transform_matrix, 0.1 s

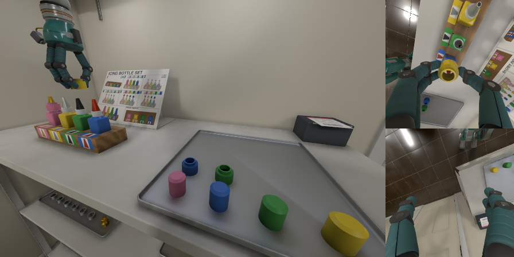R 398 -317 368, 1 0 -100, 0 100 0, 126, tips 0 -75 146, 12 74 147, -12 74 147. L 283 588 203, 1 -1 -100, 81 58 0, 30, tips 0 23 145, 12 -24 146, -12 -24 147. Base. Head 39 20. Camera 180 58 206, 73 59 -34, 63 -78 0
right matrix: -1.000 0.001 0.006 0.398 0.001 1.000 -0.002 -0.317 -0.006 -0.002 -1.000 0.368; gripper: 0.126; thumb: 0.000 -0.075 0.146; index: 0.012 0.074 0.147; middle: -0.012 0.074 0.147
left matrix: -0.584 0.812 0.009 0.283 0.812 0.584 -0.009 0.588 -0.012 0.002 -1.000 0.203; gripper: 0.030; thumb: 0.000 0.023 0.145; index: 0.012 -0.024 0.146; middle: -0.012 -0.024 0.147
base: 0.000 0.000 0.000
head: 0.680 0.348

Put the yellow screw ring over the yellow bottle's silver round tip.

right matrix: -1.000 0.001 0.005 0.398 0.001 1.000 -0.003 -0.317 -0.005 -0.003 -1.000 0.367
left matrix: -0.710 0.704 0.010 0.271 0.704 0.710 -0.007 0.633 -0.012 0.002 -1.000 0.212; gripper: 0.015; thumb: 0.000 0.012 0.142; index: 0.012 -0.016 0.144; middle: -0.012 -0.015 0.144
